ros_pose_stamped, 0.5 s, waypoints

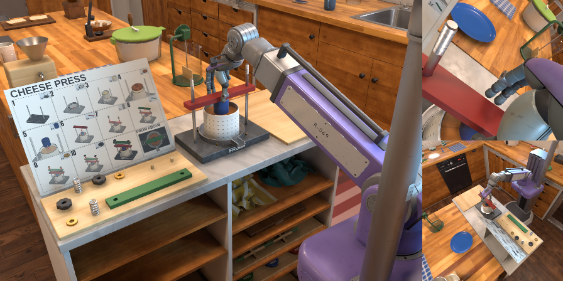R 645 106 168, 0 0 -100, 100 4 0, 48, tips 15 15 122, 24 79 123, 7 78 123, -8 30 72, -18 31 63. Camera -383 698 698, 76 -42 -50, -50 -87 -3
pose: {position: {x: 0.6447, y: 0.1061, z: 0.1682}, orientation: {x: 0.692, y: 0.722, z: 0.001, w: 0.000}}
gripper: {position: 0.0484}
thumb: {thumb_x: 0.0150, thumb_y: 0.0148, thumb_z: 0.1217}
index: {index_x: 0.0242, index_y: 0.0787, index_z: 0.1229}
middle: {middle_x: 0.0068, middle_y: 0.0776, middle_z: 0.1225}
ring: {ring_x: -0.0083, ring_y: 0.0296, ring_z: 0.0719}
little: {little_x: -0.0177, little_y: 0.0306, little_z: 0.0634}

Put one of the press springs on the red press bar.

pose: {position: {x: 0.6444, y: 0.1064, z: 0.1872}, orientation: {x: 0.692, y: 0.722, z: 0.001, w: 0.000}}
gripper: {position: 0.0456}
thumb: {thumb_x: 0.0150, thumb_y: 0.0172, thumb_z: 0.1218}
index: {index_x: 0.0237, index_y: 0.0774, index_z: 0.1229}
middle: {middle_x: 0.0068, middle_y: 0.0769, middle_z: 0.1225}
ring: {ring_x: -0.0088, ring_y: 0.0316, ring_z: 0.0780}
little: {little_x: -0.0179, little_y: 0.0320, little_z: 0.0699}
